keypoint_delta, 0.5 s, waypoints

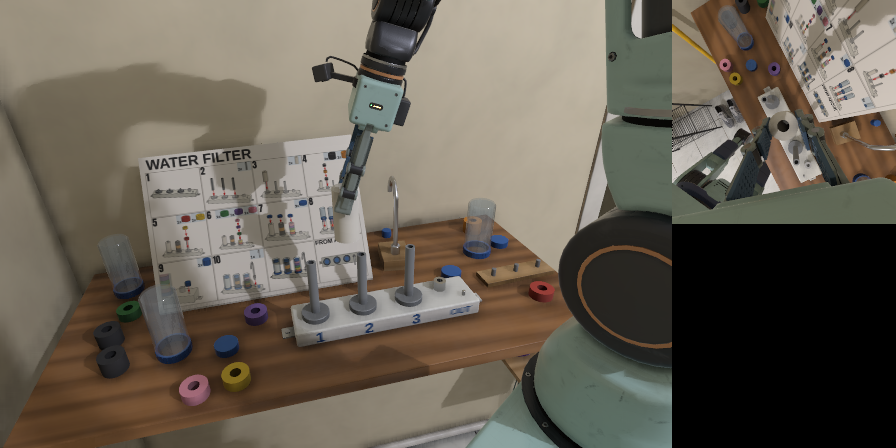R 1 268 608, -30 95 0, 1 0 100, 40. Base. Camera 1367, -2 47 88, 100 5 0

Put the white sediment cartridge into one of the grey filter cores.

R445505494502499505496499486 B500500500
